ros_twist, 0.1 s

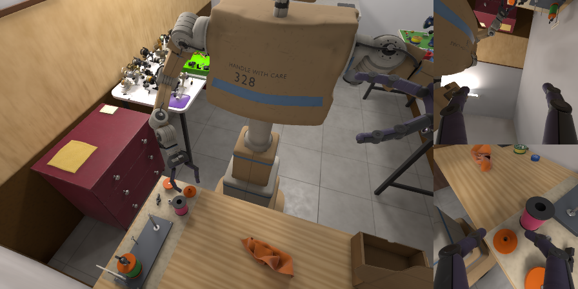R 275 -231 60, 46 55 -70, 77 -64 0, 68, tips 0 -43 146, 0 42 147. L 303 208 622, 1 -98 -21, 98 6 -21, 126, tips 0 75 146, 0 -74 147. Base. Camera 699 65 886, -62 -23 -75, -33 94 -2

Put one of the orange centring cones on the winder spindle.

right_twist: {linear: {x: -0.004, y: -0.001, z: 0.000}, angular: {x: 0.00, y: 0.00, z: 0.00}}
right_gripper: {position: 0.068}
right_thumb: {thumb_x: 0.000, thumb_y: 0.000, thumb_z: 0.000}
right_index: {index_x: 0.000, index_y: 0.000, index_z: 0.000}
left_twist: {linear: {x: 0.000, y: 0.000, z: 0.000}, angular: {x: 0.00, y: 0.00, z: 0.00}}
left_gripper: {position: 0.126}
left_thumb: {thumb_x: 0.000, thumb_y: 0.000, thumb_z: 0.000}
left_index: {index_x: 0.000, index_y: 0.000, index_z: 0.000}
cmd_vel: {linear: {x: 0.000, y: 0.000}, angular: {z: 0.00}}
